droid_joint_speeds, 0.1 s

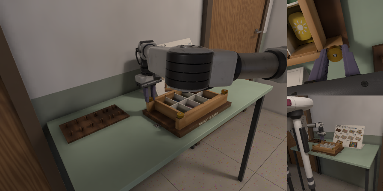R joints -70 95 93 100 85 86 152, 726 171 85, 0 0 -100, 5 100 0, 25. Torso joints 638. Base. Camera 168 612 445, 73 -53 -44, -61 -79 -7

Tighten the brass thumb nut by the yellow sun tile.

[-0.02, 0.01, 0.01, 0.03, 0.01, -0.04, -0.37, 0.64, 0.000, 0.000, 0.000, 0.00]
